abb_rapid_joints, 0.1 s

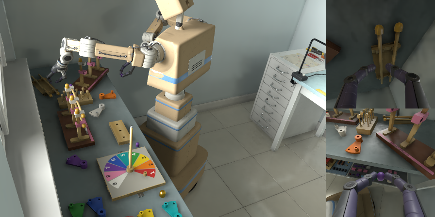R joints 96 6 -118 110 -18 -29 -163, 356 103 61, 27 69 -67, 93 -36 0, 14, tips 0 -15 146, 0 16 146. L joints 106 43 -122 68 -50 -3 11, 590 463 68, 45 13 -88, 23 94 26, 22, tips 0 19 146, 0 -19 147. Torso joints 380. Base. Camera -779 1425 1051, 42 -70 -58, -82 -57 9
T_ROB_R: MoveAbsJ [95.8,6.2,-117.7,110.4,-17.7,-29.2,-162.7], vmax, fine, tool0;
T_ROB_R: g_MoveTo 14.0;
T_ROB_R: Set_thumb [0.0,-15.1,145.6];
T_ROB_R: Set_index [0.0,15.6,145.9];
T_ROB_L: MoveAbsJ [105.5,43.2,-122.0,68.2,-50.2,-2.9,11.1], vmax, fine, tool0;
T_ROB_L: g_MoveTo 21.9;
T_ROB_L: Set_thumb [0.0,19.4,146.1];
T_ROB_L: Set_index [0.0,-19.1,146.6];
Set_torso [380.5];
Set_base [0.0,0.0,0.0];

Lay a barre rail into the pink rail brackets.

T_ROB_R: MoveAbsJ [95.8,6.2,-117.7,110.3,-17.6,-29.2,-162.7], vmax, fine, tool0;
T_ROB_R: g_MoveTo 0.4;
T_ROB_R: Set_thumb [0.0,-8.2,143.2];
T_ROB_R: Set_index [0.0,4.2,141.9];
T_ROB_L: MoveAbsJ [103.2,40.8,-122.1,63.0,-48.5,-1.1,9.7], vmax, fine, tool0;
T_ROB_L: Set_thumb [0.0,20.0,145.8];
T_ROB_L: Set_index [0.0,-18.5,146.1];
